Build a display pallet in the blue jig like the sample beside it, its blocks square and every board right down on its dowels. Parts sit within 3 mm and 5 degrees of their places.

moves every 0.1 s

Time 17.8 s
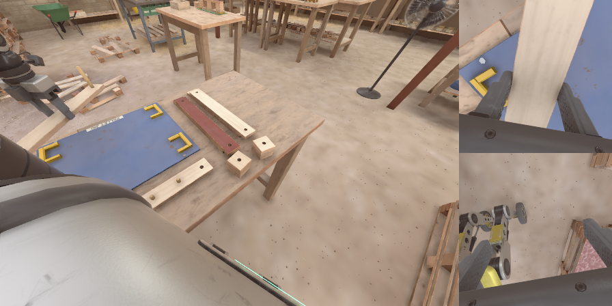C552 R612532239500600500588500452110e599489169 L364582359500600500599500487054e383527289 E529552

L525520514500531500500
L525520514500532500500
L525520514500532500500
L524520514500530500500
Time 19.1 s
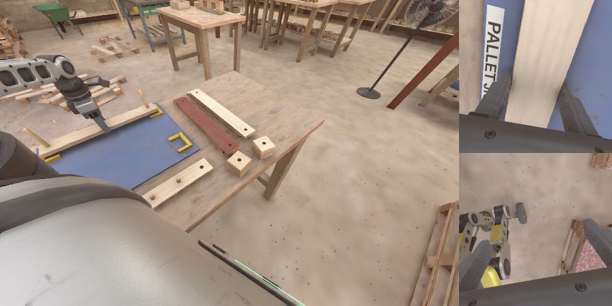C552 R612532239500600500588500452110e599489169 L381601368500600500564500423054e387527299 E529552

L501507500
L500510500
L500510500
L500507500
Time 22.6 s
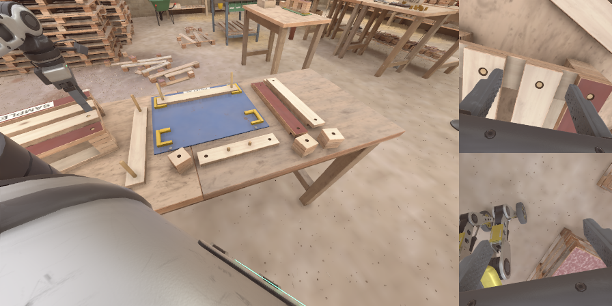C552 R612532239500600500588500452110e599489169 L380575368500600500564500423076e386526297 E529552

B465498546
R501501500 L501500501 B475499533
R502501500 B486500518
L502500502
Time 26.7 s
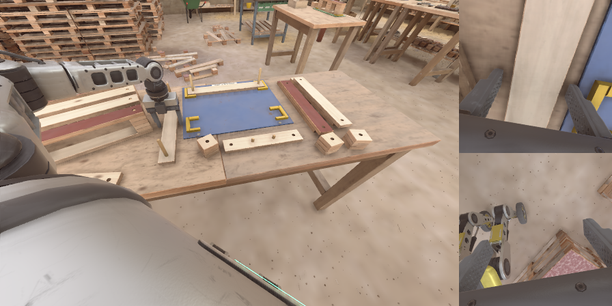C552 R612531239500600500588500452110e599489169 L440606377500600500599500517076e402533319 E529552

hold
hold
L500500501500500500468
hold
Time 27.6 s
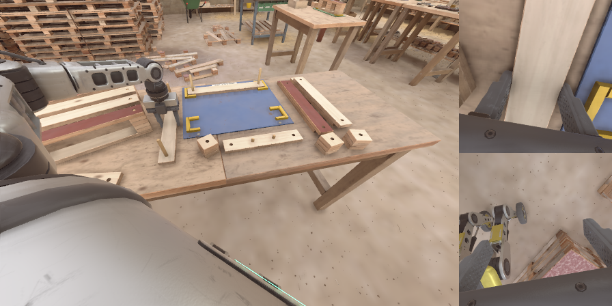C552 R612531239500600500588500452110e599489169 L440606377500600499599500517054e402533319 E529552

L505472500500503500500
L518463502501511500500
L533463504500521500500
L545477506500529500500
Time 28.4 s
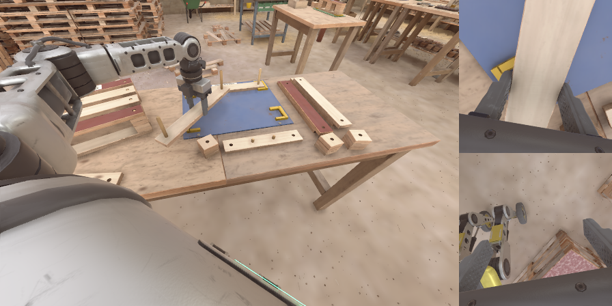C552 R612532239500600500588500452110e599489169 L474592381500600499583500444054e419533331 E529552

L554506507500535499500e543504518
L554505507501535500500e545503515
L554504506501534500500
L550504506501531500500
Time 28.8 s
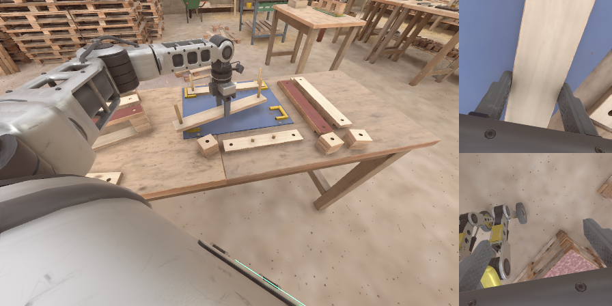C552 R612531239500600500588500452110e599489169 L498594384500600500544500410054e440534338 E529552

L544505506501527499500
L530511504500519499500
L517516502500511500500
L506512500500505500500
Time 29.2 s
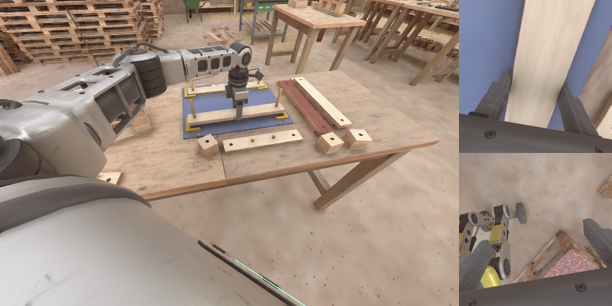C552 R612531239500600500588500452110e599489169 L509600386500600500520500402054e455537339 E529552

hold
hold
hold
L501503501
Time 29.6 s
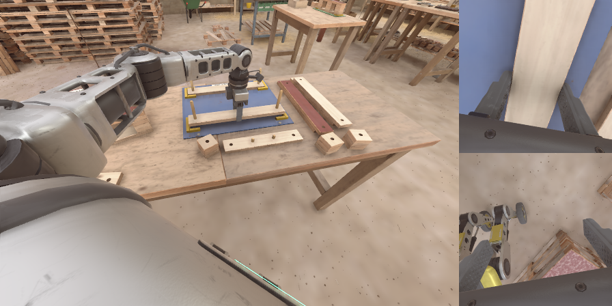C552 R612531239500600500588500452110e599489169 L509600386500600500519500402054e455537339 E529552

L501507501
L500510500
L500511500
L500507500501500500500
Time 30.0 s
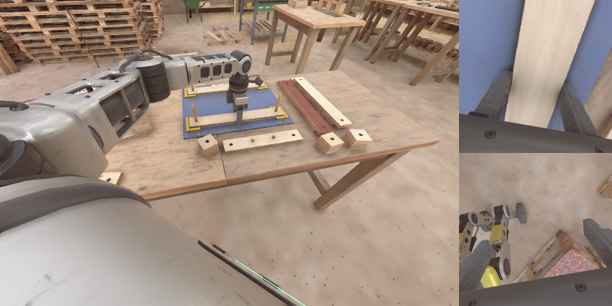C552 R612531239500600500588500452110e599489169 L510605386500600500520500402055e456539339 E529552

hold
hold
L500501500500500500522
hold
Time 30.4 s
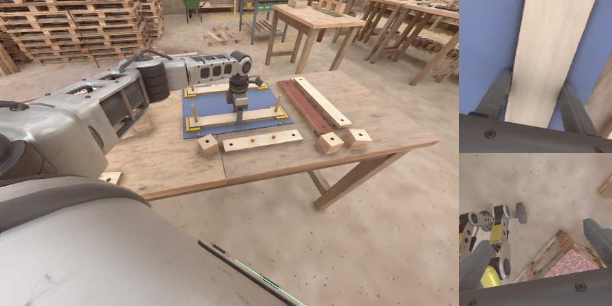C552 R612531239500600500588500452110e599489169 L510605386500600500520500402069e456540339 E529552

hold
hold
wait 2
L499489498500499500500
L497478495
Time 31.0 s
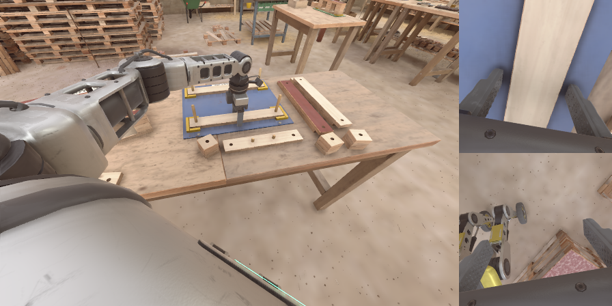C552 R612531239500600500588500452110e599489169 L509603385500600500520500402076e455539339 E529552

L491471487500496500500
L484472476499493500500e467486500
L478473465499491500500e456484496
L473477458500489500500
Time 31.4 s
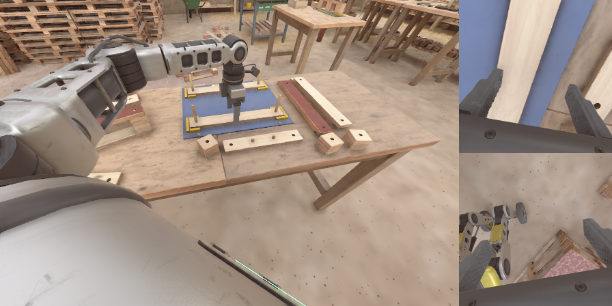C552 R612532239500600500588500452110e599489169 L503591376500600500529500404076e441533338 E529552

L471478454500488500500
L471478454499488500500
L471479455499489500500
L473483458499490500500
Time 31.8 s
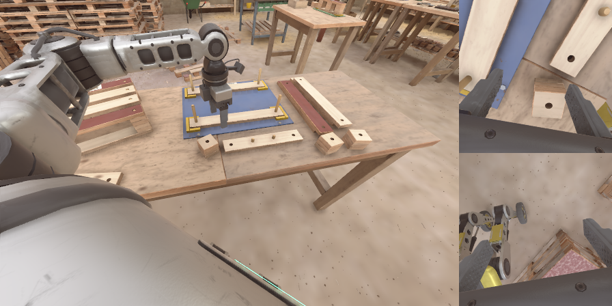C552 R612532239500600500588500452110e599489169 L491582356500600501545501411076e422530333 E529552

L477497464499491500500
L482513471499492500500
L489522483
L496522493499498501500
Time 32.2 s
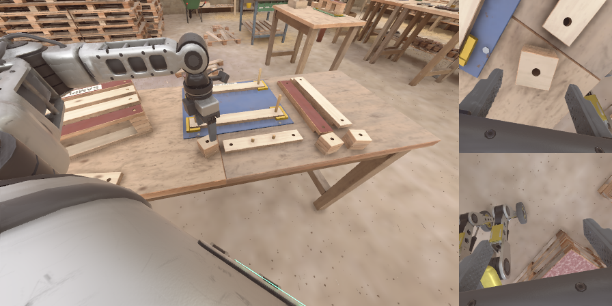C552 R612532239500600500588500452110e599489169 L483585344501600501554500416076e412531327 E529552

L499514498
hold
hold
hold
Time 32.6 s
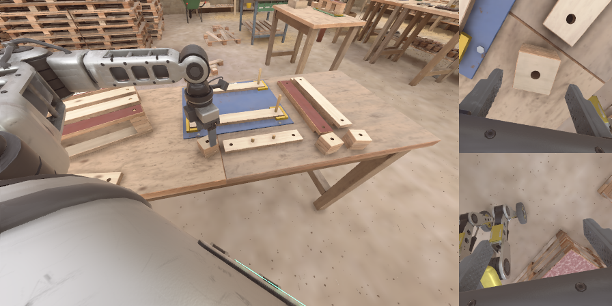C552 R612532239500600500588500452110e599489169 L482588343500600500555500417076e412532327 E529552

L501507501
L501515501
L500521500e500503500
L500522500
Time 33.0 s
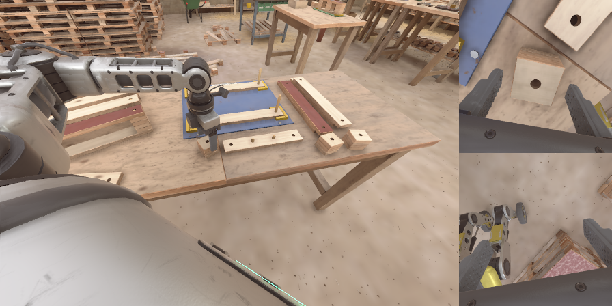C552 R612532239500600500588500452110e599489169 L483596344500600500555500417076e413533327 E529552

L500519500
L500516500
L500510500
hold
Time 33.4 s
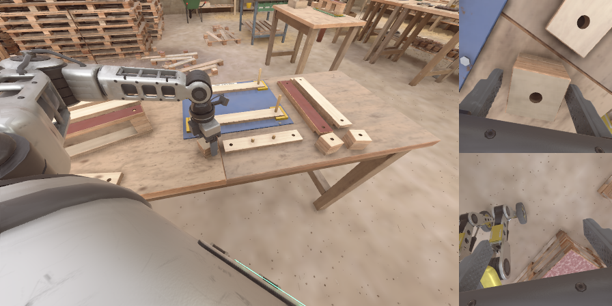C552 R612532239500600500588500452110e599489169 L483601344500600500555500417076e413535327 E529552

hold
hold
L500500500500500499468
hold
hold
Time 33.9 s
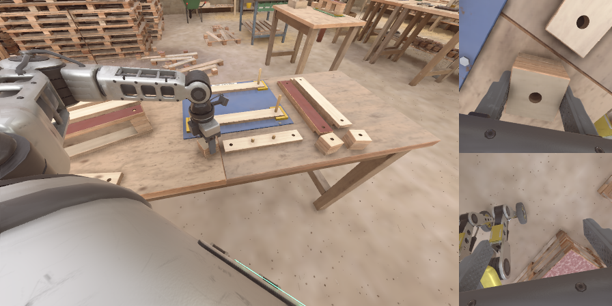C552 R612532239500600500588500452110e599489169 L483601344501600500555500417054e413535327 E529552

hold
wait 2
L500489500
L499476502500501500500
L496463509500503500500
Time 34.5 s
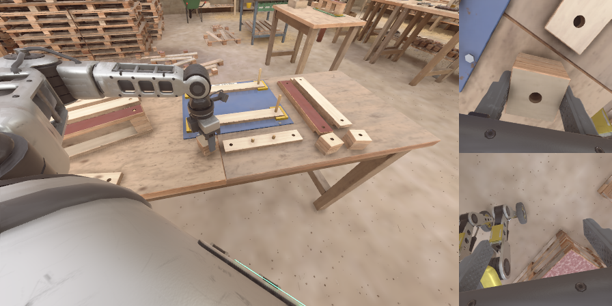C552 R612532239500600500588500452110e599489169 L482596344501600500555500416054e412534327 E529552

L492456517500506501500
L487459529500509501500
L482466540500513500500
L479474546500515500500
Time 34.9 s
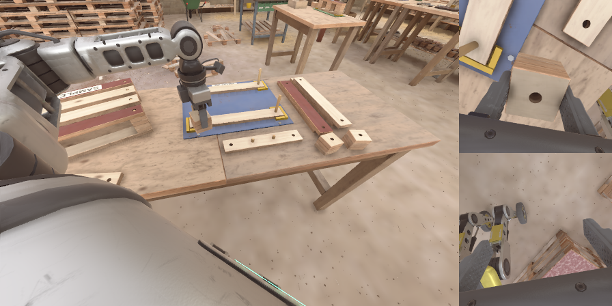C552 R612532239500600500588500452110e599489169 L477579356500600500543500410054e411529327 E529552

L479479547500515500500
Re500500501 L482484541500514500500e507492505
L486489533501511500500
L490500523501507500500
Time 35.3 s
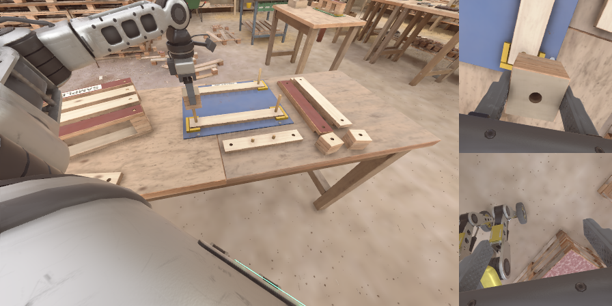C552 R612532239500600500588500452110e599489169 L469572374501600499524499403054e414526328 E529552

L494509513501505501500
L498509506
hold
hold
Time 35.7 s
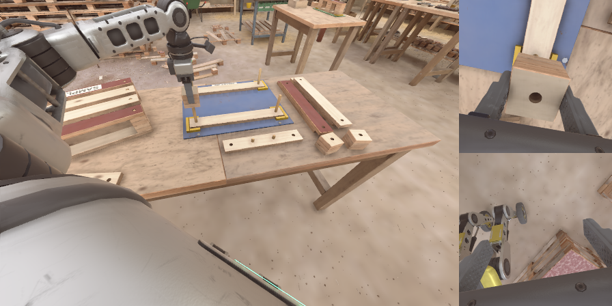C552 R612532239500600500588500452110e599489169 L468574378500600500519500402054e415527329 E529552

hold
L500504499
L500508499
L500511500
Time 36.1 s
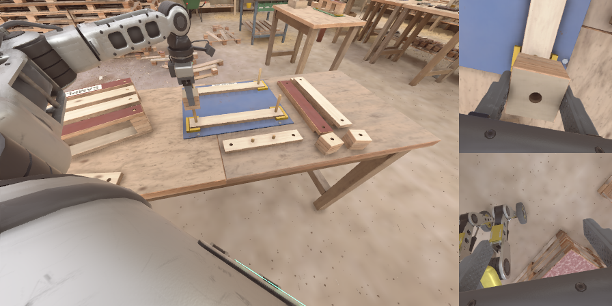C552 R612532239500600500588500452110e599489169 L468577377500600500520500402054e415528329 E529552

L500514500
L500521500
L500527500
L500530500
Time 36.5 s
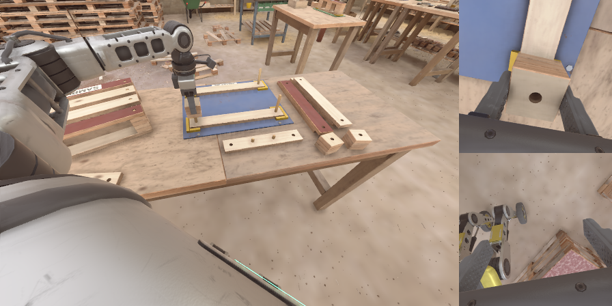C552 R612532239500600500588500452110e599489169 L468587377500600500520500402054e414530329 E529552

L500529500
L500524500
L500517500
L500508500
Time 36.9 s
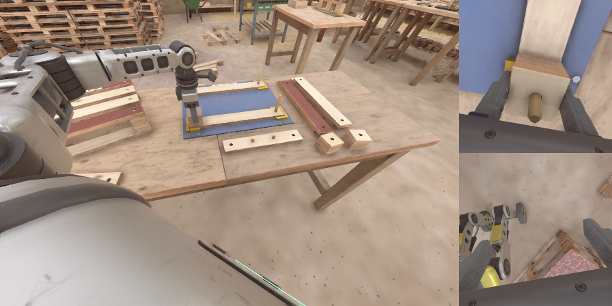C552 R612532239500600500588500452110e599489169 L468596377500600500519500402054e415534329 E529552

hold
hold
L500501500500500500522
hold
hold
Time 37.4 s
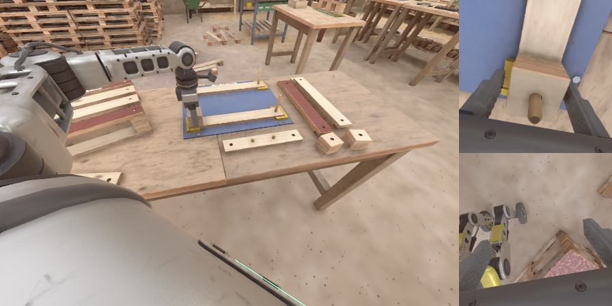C552 R612532239500600500588500452110e599489169 L468596377500600500519500402076e415534329 E529552

hold
hold
hold
L499487499
L496472498500499500500
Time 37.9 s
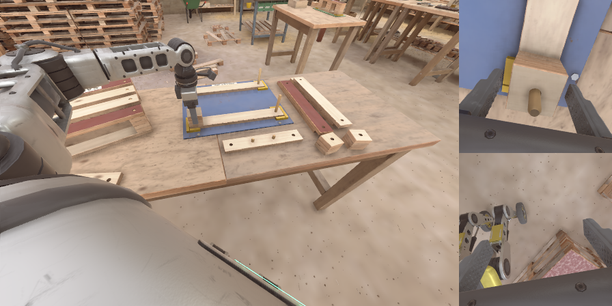C552 R612532239500600500588500452110e599489169 L467592377500600500520500402076e414533328 E529552

L484461491500497500500
L469460483500495500500
L455473475500493500500
L447488470499491500500
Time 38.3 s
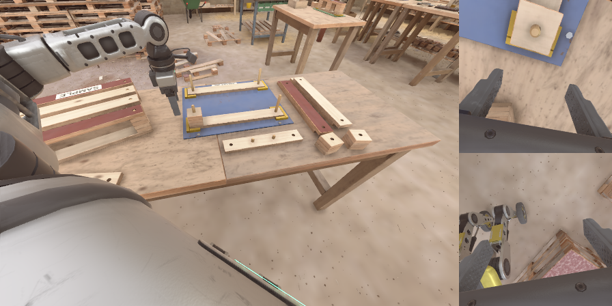C552 R612532239500600500588500452110e599489169 L452579369500600501528501404076e403529320 E529552

L443497467499491500500
L442499467500491500500
L442499467500490500500
L442499468499490500500e474496447
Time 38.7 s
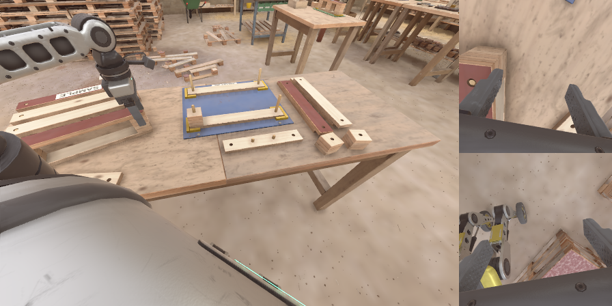C552 R612532239500600500588500452110e599489169 L426578354500600501542501409076e386525298 E529552

L442499468499491500500e480500447
L442499467499491500500
L442499467500490500500
L442499468500490501500
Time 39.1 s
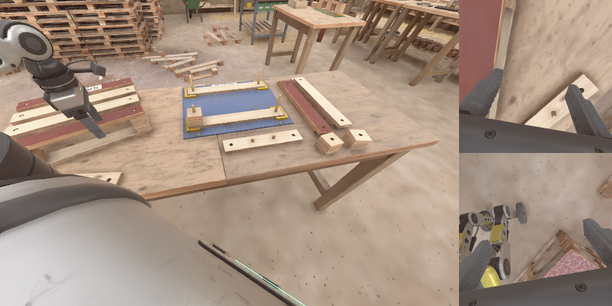C552 R612532239500600500588500452110e599489169 L401577340501600501555500416076e379524274 E529552

L442499468499491501500e498501455
L443499468499491500500
L443499468500490500500
L442499467500490501500
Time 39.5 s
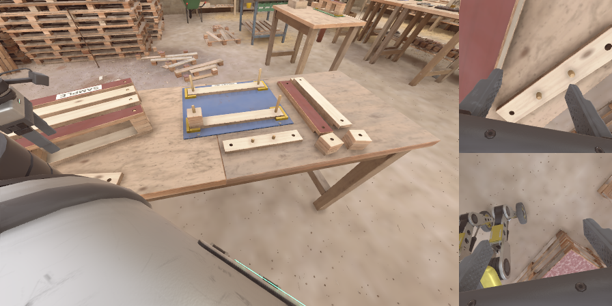C552 R612532239500600500588500452110e599489169 L376577326501600500566500425076e380524255 E529552

L442499467500491501500
L442499468500491500500e504500482
L442499468499490500500e503503488
L443499468499490501500
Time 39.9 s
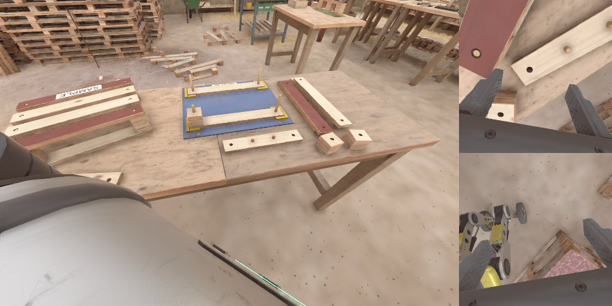C552 R612532239500600500588500452110e599489169 L350577311501600500576499436076e381524247 E529552

L443499469500491501500
L446501470500491501500
L454512475500492501500
L465523482500494501500
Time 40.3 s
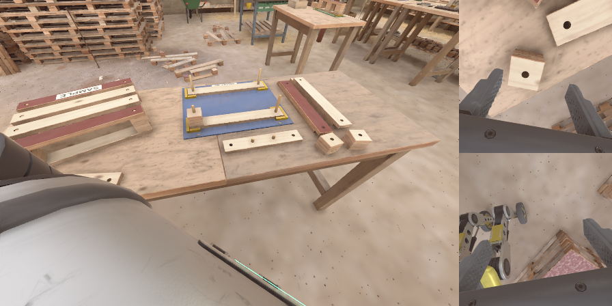C552 R612532239500600500588500452110e599489169 L328580299501600500584500446076e381525249 E529552

L480528491
L491527497
L498517500
hold
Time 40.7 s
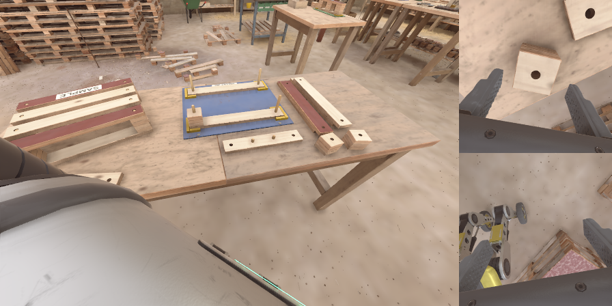C552 R612532239500600500588500452110e599489169 L325589297500600500585500447076e380530251 E529552

L500500501
hold
L500502501
L500512501
L501523501
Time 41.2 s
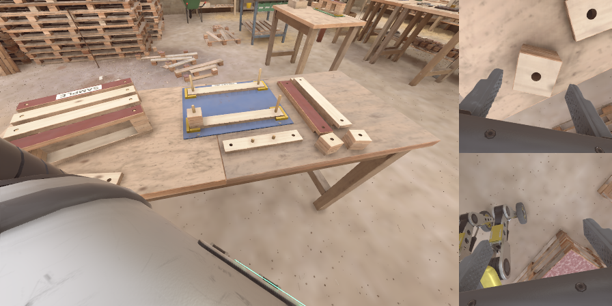C552 R612532239500600500588500452110e599489169 L324591297500600500585500447076e380531252 E529552

L500528501
L500526500
L500515500
hold
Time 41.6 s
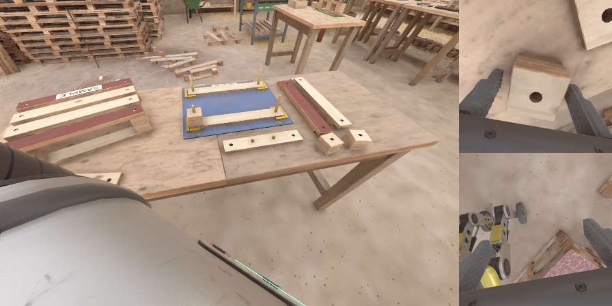C552 R612532239500600500588500452110e599489169 L325602298500600500585500447076e381535253 E529552

L500500500
hold
L500500500500500500468
hold
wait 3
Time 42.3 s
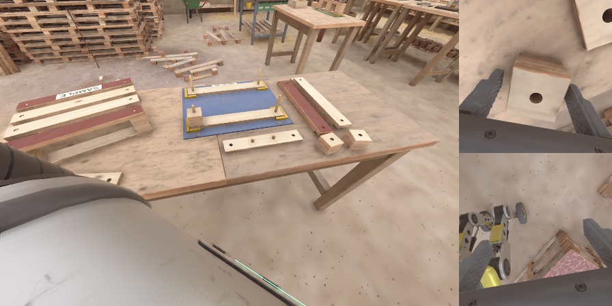C552 R612532239500600500588500452110e599489169 L325602298500600500585500447059e380535253 E529552

hold
hold
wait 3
L500490500
L500478500
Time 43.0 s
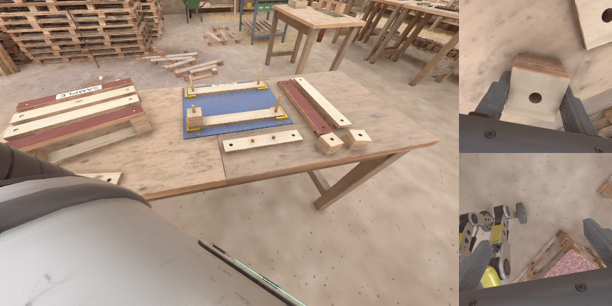C552 R612532239500600500588500452110e599489169 L325600298500600500585500447054e381535253 E529552

L500464499
L500454500
L500451500
L500453501
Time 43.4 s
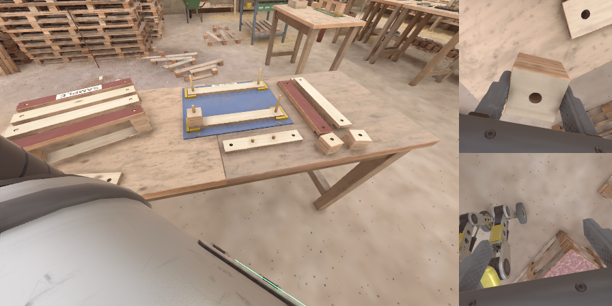C552 R612532239500600500588500452110e599489169 L324582297500600500585500447054e380526251 E529552

L500463500
L501475500
L500488500
L500496500
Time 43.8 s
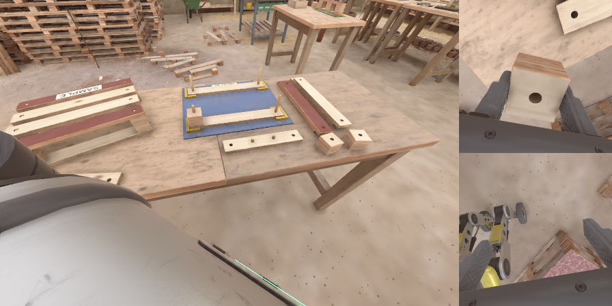C552 R612532239500600500588500452110e599489169 L325570297500600500585500447054e380521252 E529552

hold
L500500500
B501500499
B507500492
B517500479
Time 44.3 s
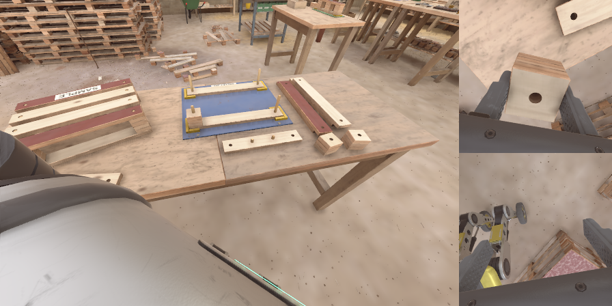C552 R612532239500600500588500452110e599489169 L325570298500600500585500447054e381521252 E529552

R501501501 L501500503 B529499464
L502500504499500500500 B539498451
B547497441
R501500500 L501499501 B553497434
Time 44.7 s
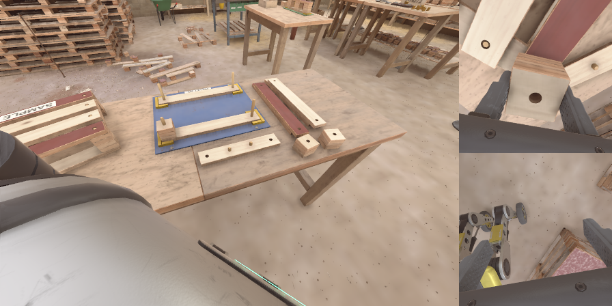C552 R612532238500600500588500452110e599489169 L325570298500600500585500447054e380521253 E529552

B557497429
B557496428
B555496431
B550497438
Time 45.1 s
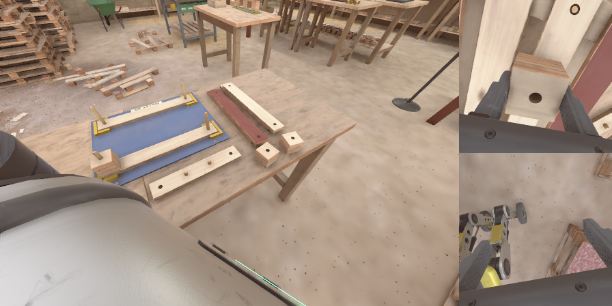C552 R612532238500600500588500452110e599489168 L325570298500600499585499447054e380521253 E529552

B542498447
B533498458
B522499471
R500500499 L499499497 B510500486
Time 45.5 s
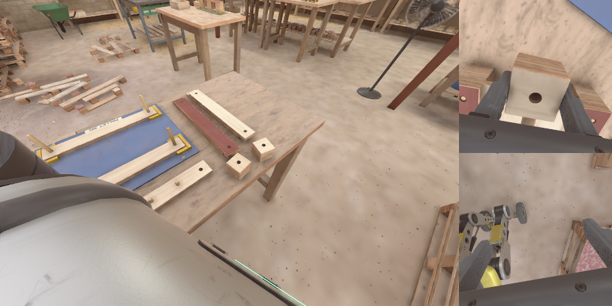C552 R612532238500600500588500452110e598489168 L325570298500600499585500447054e380521252 E529552

L498500496
hold
R500500500
hold
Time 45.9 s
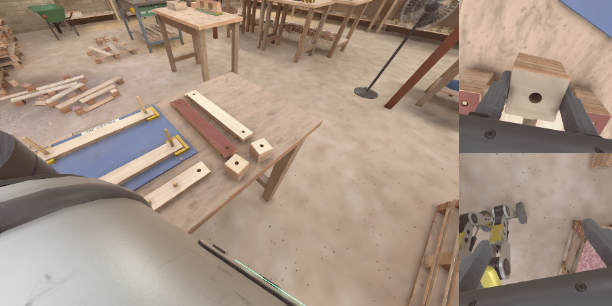C552 R612532239500600500588500452110e599489169 L324570297500600500585500447054e380521252 E529552

hold
hold
hold
L502490503
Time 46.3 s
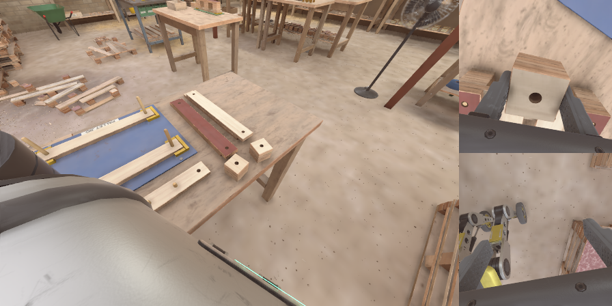C552 R612532239500600500588500452110e599489169 L325569297500600500585500447054e380521252 E529552

L504482507500502500500
L509485517500504500500
L514495528500506500500
L520503539500509500500
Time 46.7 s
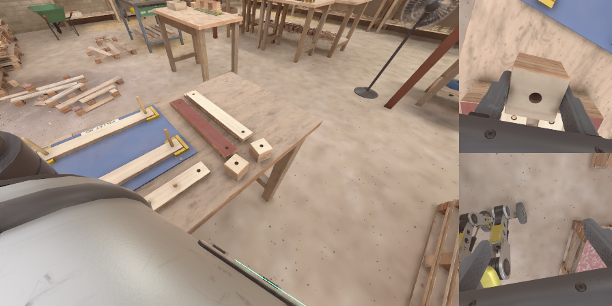C552 R612532239500600500588500452110e599489169 L329565307500600500581500441054e380519255 E529552

L524508546500511500500
L526509549500511500500
L525509548500511500500
L522509542500510500500
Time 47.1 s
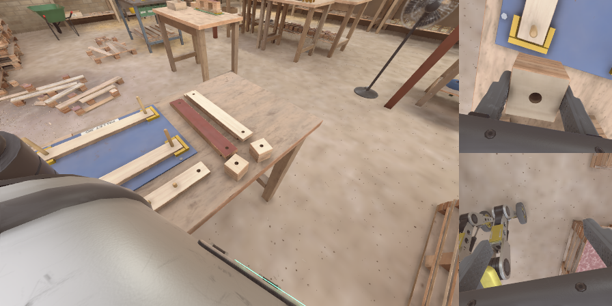C552 R612532239500600500588500452110e599489169 L340569328500600499569499428054e379520266 E529552

L518510534501508500500
L512513522501505500500
L506516511
L502510504
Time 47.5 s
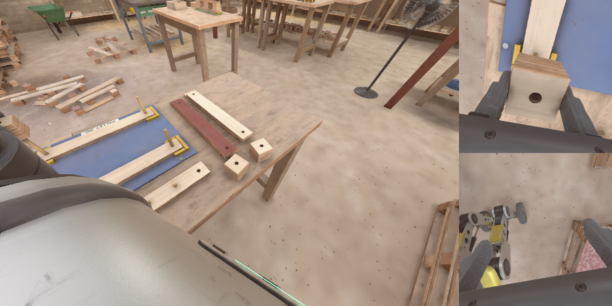C552 R612532239500600500588500452110e599489169 L345575336500600500565500424054e380522273 E529552

L500503501
L500500500
hold
L500500500
L500503500
L501507500
